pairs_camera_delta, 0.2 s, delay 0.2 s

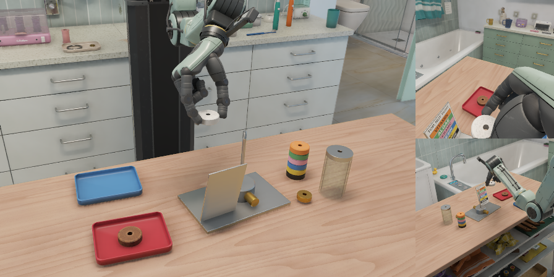R 2 -53 884, 24 97 3, -85 23 -47, 24, tips 20 26 148, 20 85 150, 8 53 77, -14 51 68. Camera 1438, 3 -88 -48

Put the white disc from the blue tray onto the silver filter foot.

position x=+67 y=+10 z=-7 rotation rx=+0.3 ry=-12.8 rz=-7.4 grip=-15 thumb thumb_x=+0 thumb_y=+14 thumb_z=-3 index index_x=+2 index_y=-13 index_z=-3 middle middle_x=+0 middle_y=+0 middle_z=+0 ring ring_x=+0 ring_y=+0 ring_z=+0
